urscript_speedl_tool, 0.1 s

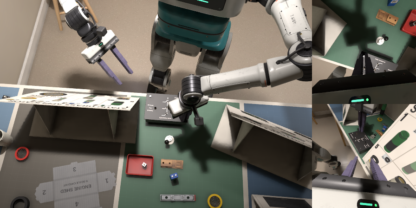R -123 898 468, 53 72 -45, -65 0 -76, 50. L 104 963 327, 0 100 0, -91 0 -42, 8. Base. Camera 1023, 0 93 37, 100 0 0

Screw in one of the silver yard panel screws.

speedl(in_tool([0.000, 0.000, 0.000, 0.00, 0.00, 0.00]), a=5) # right
rq_move(155) # right
speedl(in_tool([0.000, 0.000, 0.000, 0.00, 0.00, 2.22]), a=5) # left
rq_move(255) # left
set_base([0.000, 0.000, 0.00])
